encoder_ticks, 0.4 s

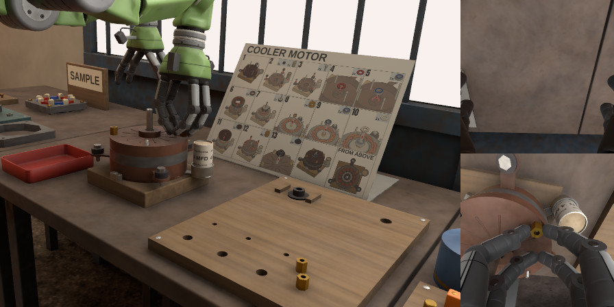R joints -31 -17 88 26 51 -136 143, 411 1 102, -15 -9 -98, 49 -87 0, 11, tips 19 -14 147, 18 13 147, -18 7 146, -18 -7 146. L joints 18 -14 71 52 125 141 36, 483 328 125, 0 0 -100, -31 95 0, 126, tips 19 86 139, 18 -86 139, -18 -86 139, -18 87 139. Torso joints 725. Base. Camera 40 -710 307, 54 78 -30, 83 -55 6
1696,1853,3049,2342,2630,502,3673,11,19,-14,147,18,13,147,-18,7,146,-18,-7,146,2252,1892,2859,2639,3473,3652,2453,126,19,86,139,18,-86,139,-18,-86,139,-18,87,139,725,0,0,2048

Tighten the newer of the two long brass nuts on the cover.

1686,1856,3038,2383,2651,441,3589,21,19,-20,146,18,19,146,-18,18,146,-18,-17,146,2252,1893,2867,2634,3467,3660,2447,126,19,87,139,18,-87,139,-18,-85,140,-18,87,139,721,0,0,2048
